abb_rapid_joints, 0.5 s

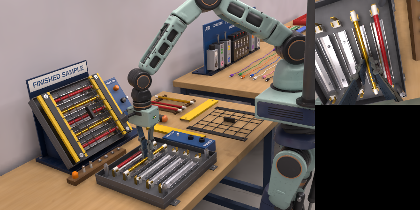R joints -39 52 15 88 -18 43 -29, 391 421 58, -1 0 -100, 100 1 -1, 11. Torso joints 453. Base. Camera -433 1346 714, 59 -72 -36, -79 -61 -8
MoveAbsJ [-38.7,51.9,15.4,88.1,-17.6,42.7,-29.2], vmax, fine, tool0;
g_MoveTo 11.5;
Set_torso [453.3];
Set_base [0.0,0.0,0.0];

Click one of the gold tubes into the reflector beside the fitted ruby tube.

MoveAbsJ [-38.7,51.7,15.4,88.2,-17.5,42.8,-29.2], vmax, fine, tool0;
g_MoveTo 26.5;
Set_base [0.0,0.1,0.0];
